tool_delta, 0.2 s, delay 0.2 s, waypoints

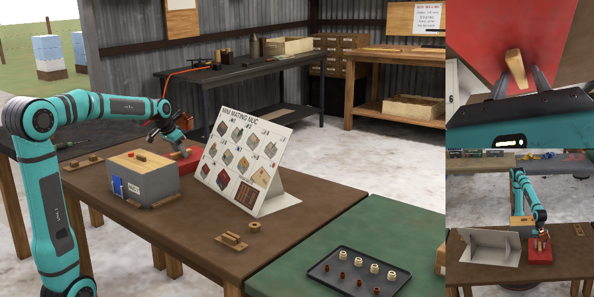R -208 613 1690, 31 92 24, -62 0 78, 48. Base. Camera 673, -2 34 94, 100 6 0

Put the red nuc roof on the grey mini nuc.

R499500501500500500500 B500500500
